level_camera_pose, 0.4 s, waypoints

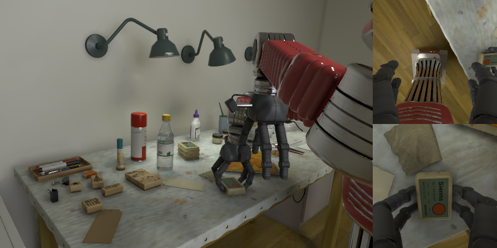R 165 385 828, -2 100 10, 97 0 23, 60, tips 19 -39 146, 18 37 146, -18 38 146, -18 -38 146. L 175 210 582, 0 100 0, -15 0 99, 126, tips 18 74 147, 18 -74 147, -18 -74 147, -18 74 147. Camera 401, 1 23 97, 100 -5 0
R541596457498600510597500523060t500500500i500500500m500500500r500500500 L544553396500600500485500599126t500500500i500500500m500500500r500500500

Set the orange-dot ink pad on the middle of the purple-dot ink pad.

R539581461498599510597500525045t500515497i500476494m500476495r500525495 L544552396
